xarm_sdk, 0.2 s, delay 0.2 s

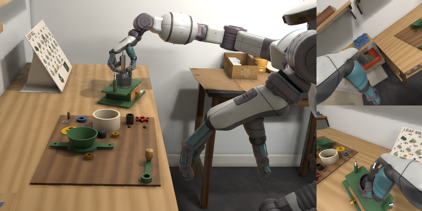R 785 -499 124, -11 34 -93, 98 22 -4, 13, tips 26 34 134, 27 79 136, 9 56 79. L 546 602 290, 0 0 -100, -100 0 0, 119, tips 21 13 152, 30 -130 154, 6 -130 154. Base. Camera 715 1248 665, -5 -93 -37, -100 4 5
right.set_servo_cartesian([785.4, -498.5, 124.2, -177.6, -20.7, 101.7])
right.set_gripper_position(96)
right.move_thumb(26.0, 33.9, 134.0)
right.move_index(27.4, 79.1, 135.9)
right.move_middle(8.7, 56.2, 79.0)
left.set_servo_cartesian([546.4, 602.0, 289.6, -180.0, 0.0, -90.0])
left.set_gripper_position(850)
left.move_thumb(21.4, 13.5, 151.9)
left.move_index(29.9, -129.6, 153.6)
left.move_middle(5.7, -130.1, 154.5)
base.move(0.0, 0.0, 0.0)

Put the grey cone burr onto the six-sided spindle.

right.set_servo_cartesian([784.4, -498.6, 107.3, -177.7, -20.5, 102.1])
right.set_gripper_position(0)
right.move_thumb(27.0, 43.9, 130.0)
right.move_index(28.4, 69.1, 130.9)
right.move_middle(8.7, 56.3, 79.0)
left.set_servo_cartesian([546.2, 602.1, 289.5, -180.0, 0.0, -90.0])
